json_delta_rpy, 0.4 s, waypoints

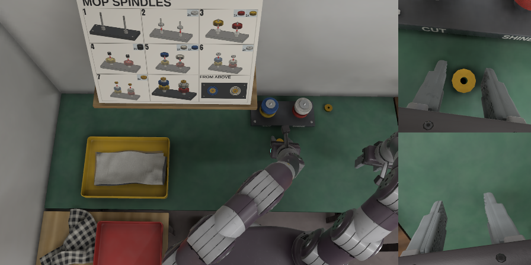R 318 -420 131, -1 0 -100, 26 96 0, 49. L 454 -177 23, 59 -10 -80, -18 -98 -1, 46. Base. Camera 79 144 1287, 32 -2 -95, -8 -100 -1

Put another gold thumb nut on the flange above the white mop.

{"right": {"rotation": {"roll": 0.0, "pitch": 0.0, "yaw": 0.5}}, "left": {"position": {"x": -12.3, "y": 12.3, "z": 21.3}, "grip": 0.52}, "base": {"forward": 0.2, "left": -0.3, "turn_left": 0.0}}
